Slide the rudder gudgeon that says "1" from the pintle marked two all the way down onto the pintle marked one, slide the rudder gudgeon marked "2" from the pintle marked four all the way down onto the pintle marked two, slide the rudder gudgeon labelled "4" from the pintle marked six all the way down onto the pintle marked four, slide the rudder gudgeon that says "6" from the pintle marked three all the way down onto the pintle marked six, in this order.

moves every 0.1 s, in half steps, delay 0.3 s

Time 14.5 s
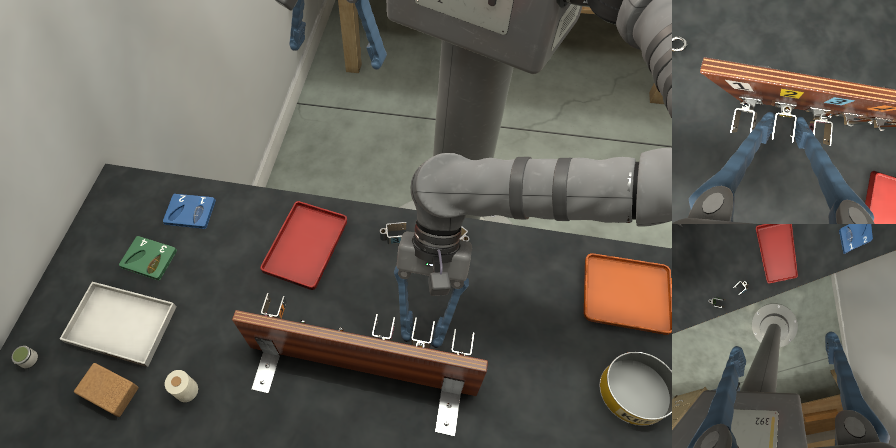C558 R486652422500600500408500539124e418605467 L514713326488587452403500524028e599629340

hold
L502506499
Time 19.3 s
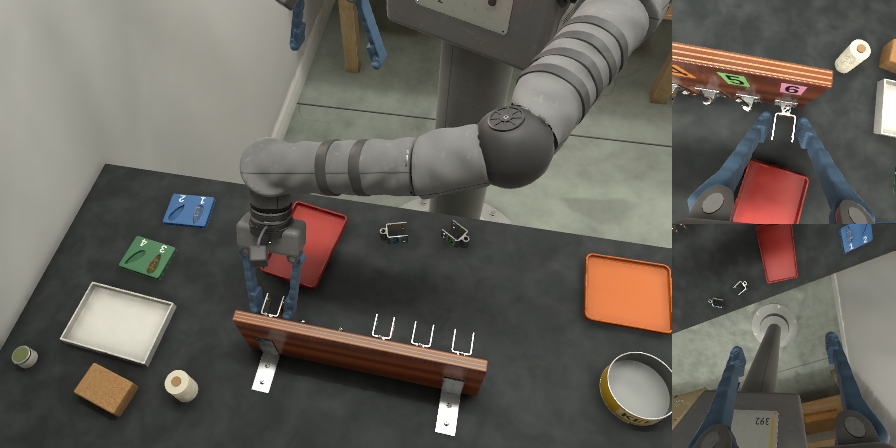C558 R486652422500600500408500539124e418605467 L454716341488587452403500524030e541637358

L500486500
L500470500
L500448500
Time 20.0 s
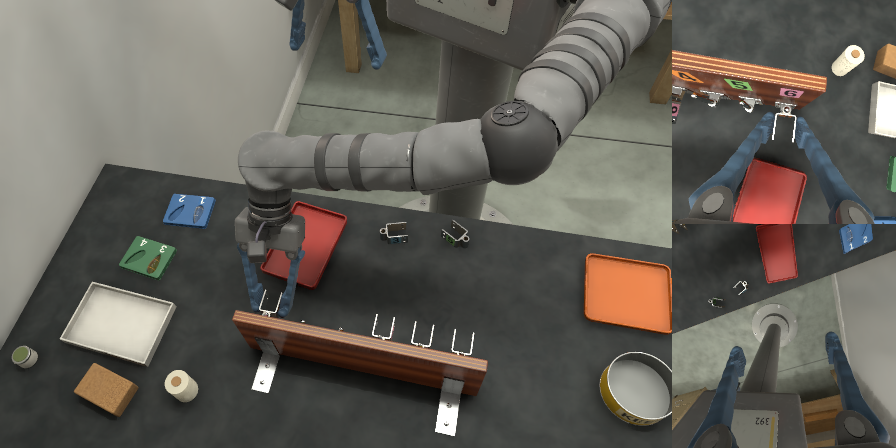C558 R486652422500600500408500539124e418605467 L454711341488587452403500524029e541635358

L543472489
L577486480
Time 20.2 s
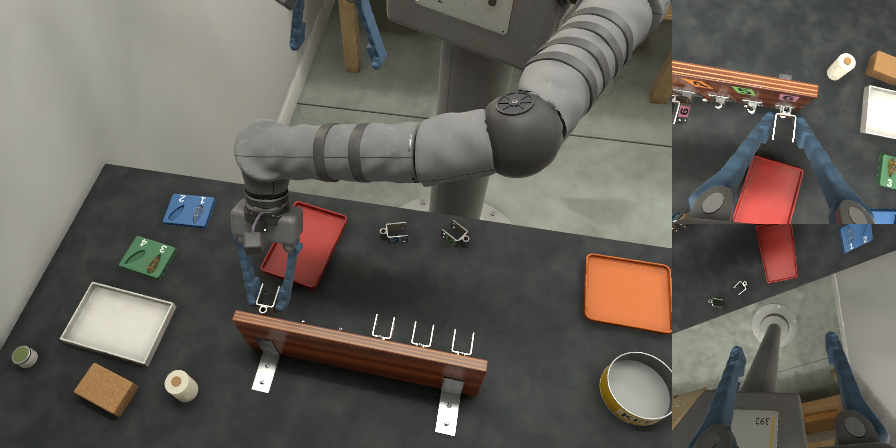C558 R486652422500600500408500539124e418605467 L454705341488587452403500524029e542631358

L604494474
L623502470
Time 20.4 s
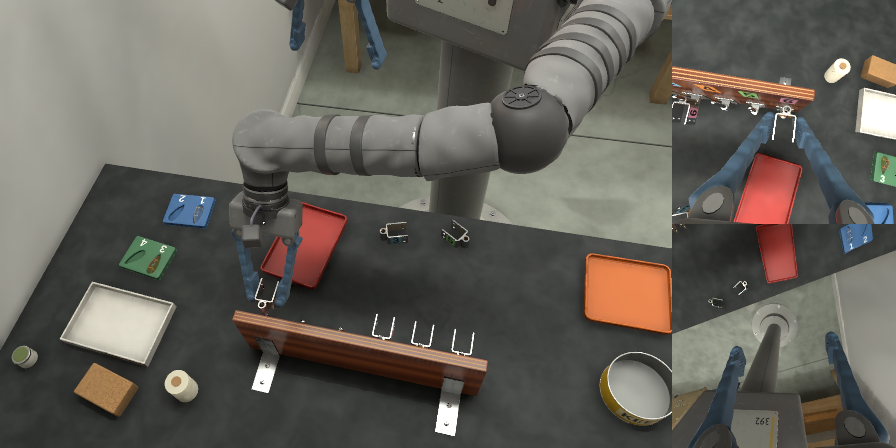C558 R486652422500600500408500539124e418605467 L455701341488587452403500524029e543628357

L628512471e616496448
L610518476503498498500
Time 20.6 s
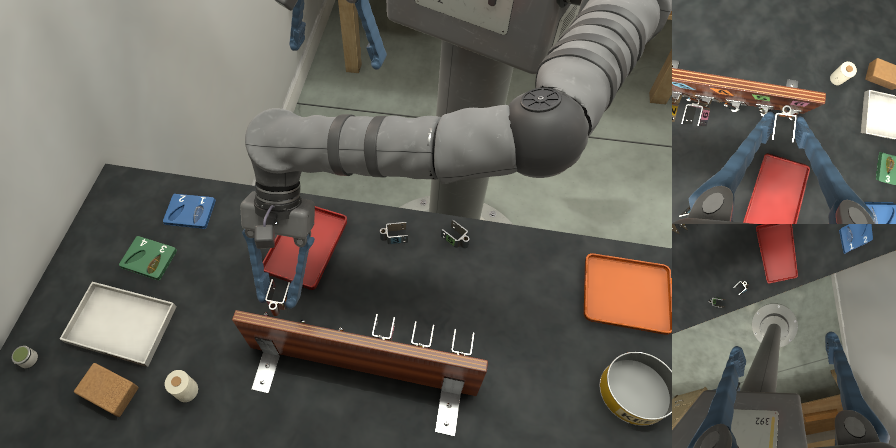C558 R486652422500600500408500539124e418605467 L461700339488586451403500524029e547627354

L583520481
L549514488
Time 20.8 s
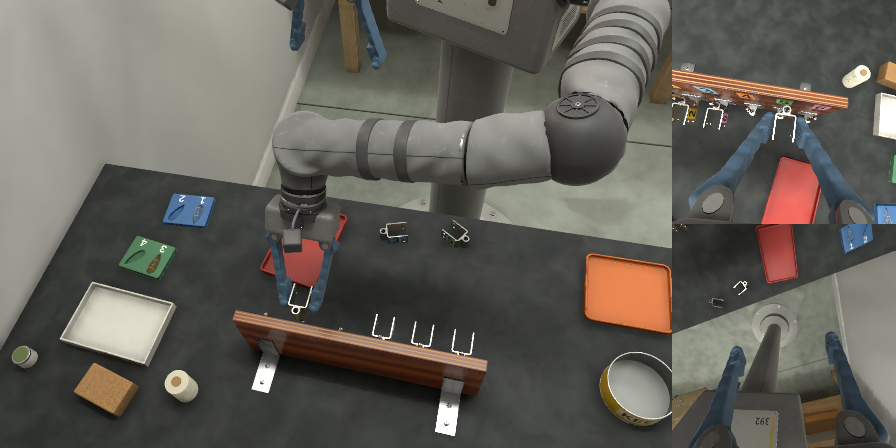C558 R486652422500600500408500539124e418605467 L470700336487586451403499524029e555625350

hold
hold
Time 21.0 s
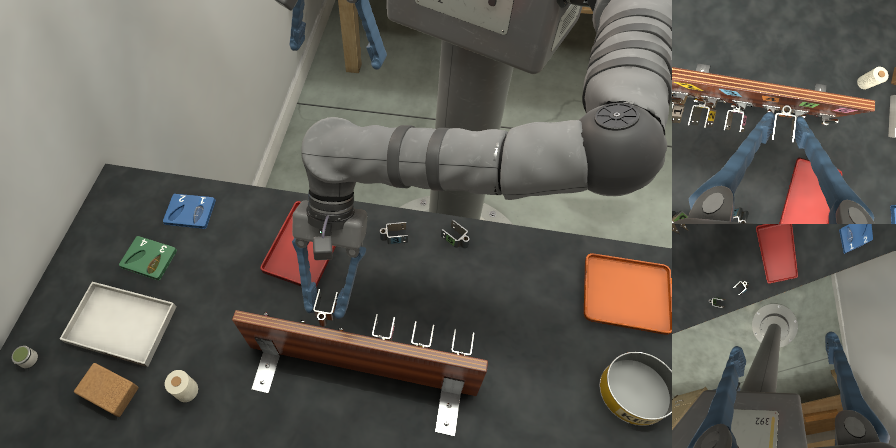C558 R486652422500600500408500539124e418605467 L479702335487587452403499524029e564625346

hold
hold
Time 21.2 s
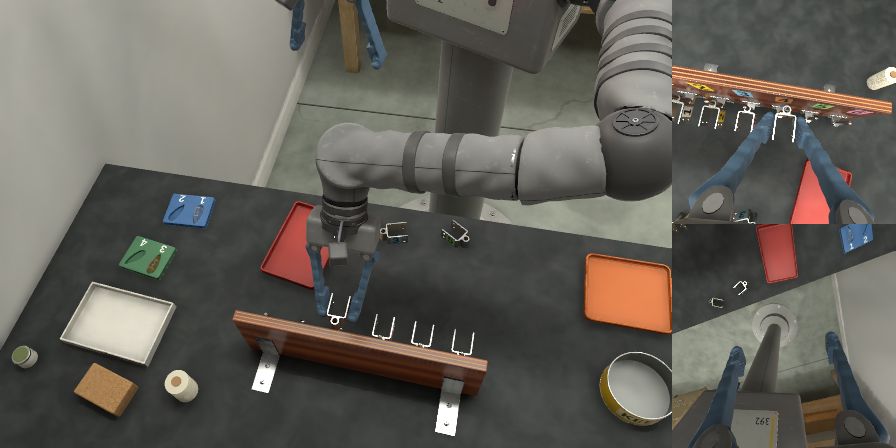C558 R486652422500600500408500539124e418605467 L483703334488587452403500523029e569626344

hold
L501504502
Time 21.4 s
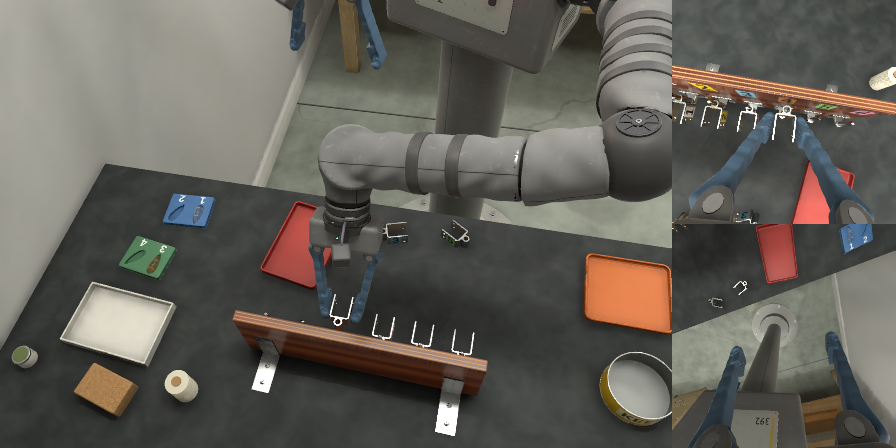C558 R486652422500600500408500539124e418605467 L484703333489587452403500523029e570626344

L504510502
L504516502
L503520501
L500528500
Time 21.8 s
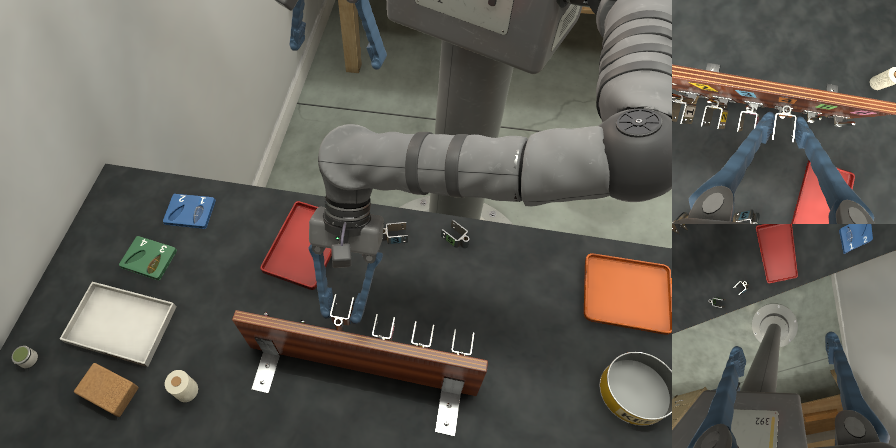C558 R486652422500600500408500539124e418605467 L484703333489587452403500523029e570626344

L500536500
L501542502
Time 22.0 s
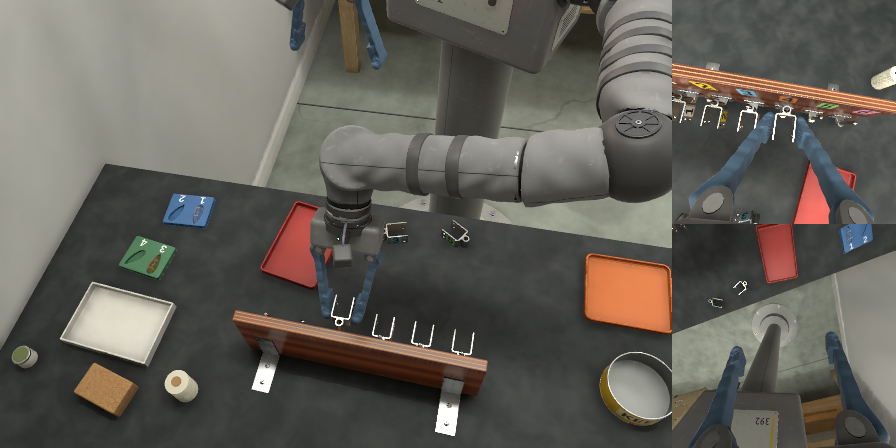C558 R486652422500600500408500539124e418605467 L484704334489587452403500523029e570627344

L501542502
L501540502
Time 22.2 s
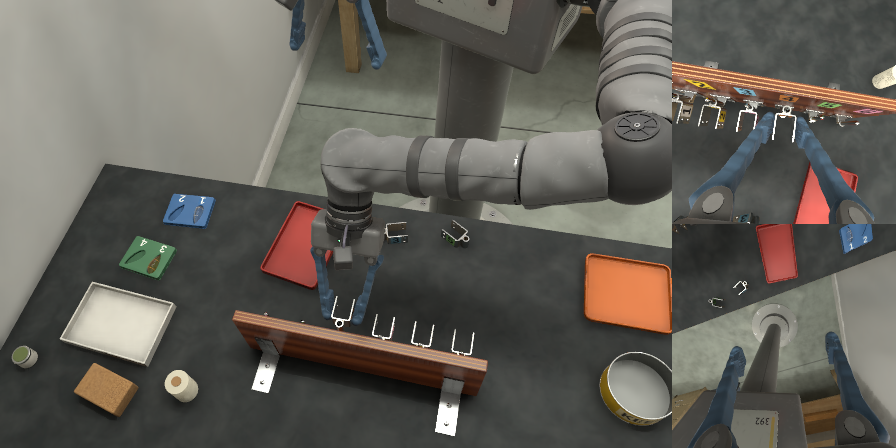C558 R486652422500600500408500539124e418605467 L484706334488587452403500524029e570628344

L501536502
L501528502
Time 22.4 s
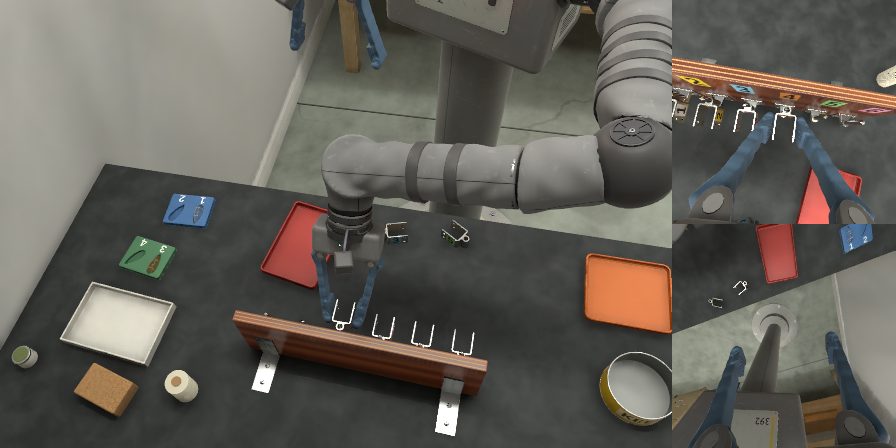C558 R486652422500600500408500539124e418605467 L484709334488587452403500523029e569629344

L501522502
hold
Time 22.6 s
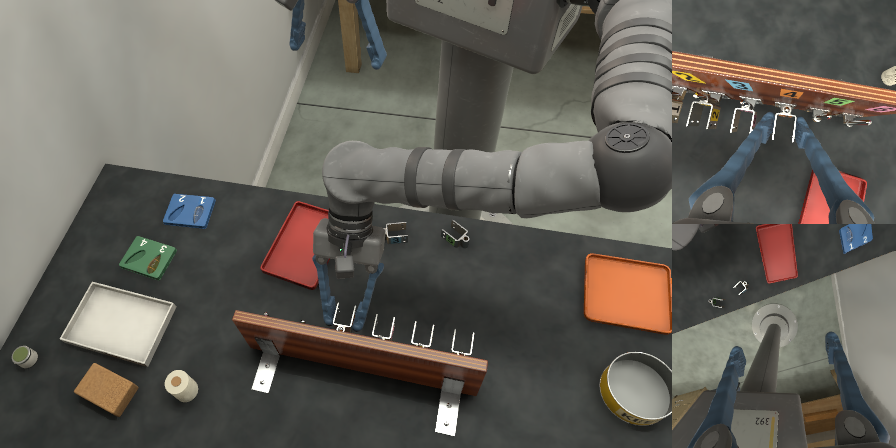C558 R486652422500600500408500539124e418605467 L484713334488587452403500523029e569631344

hold
hold
